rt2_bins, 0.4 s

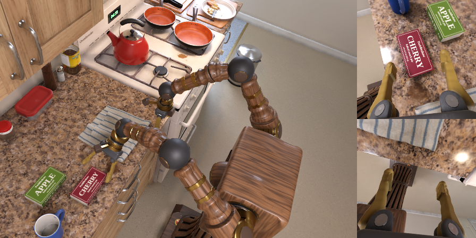R 466 -141 87, 0 0 -100, 0 -100 0, 100. L 579 193 77, 21 63 -75, 98 -13 16, 100. Camera 210 629 1128, 15 -62 -77, -90 -41 16

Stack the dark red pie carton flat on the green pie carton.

0 128 128 128 128 128 128 0 132 142 95 126 128 127 0
